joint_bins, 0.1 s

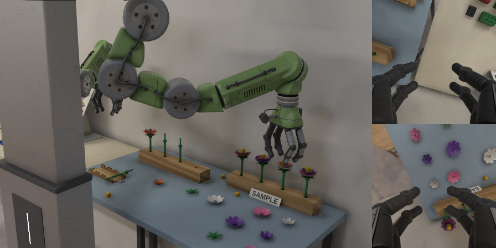R joints 44 -26 84 53 123 144 11, 359 -469 1014, 0 0 -100, 37 93 0, 43, tips 18 -30 147, 18 29 146, -18 29 146, -18 -29 146. L joints 28 -6 56 61 123 144 19, 461 398 975, 0 0 -100, -24 97 0, 57, tips 18 36 146, 18 -36 147, -18 -36 146, -18 36 146. Torso joints 813. Base. Camera -720 -962 1453, 75 59 -29, 62 -78 1

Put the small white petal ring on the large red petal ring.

130 125 130 130 129 128 126 87 128 128 128 128 128 128 128 128 128 128 128 128 129 123 132 131 127 130 126 115 128 128 128 128 128 128 128 128 128 128 128 128 128 134 131 128
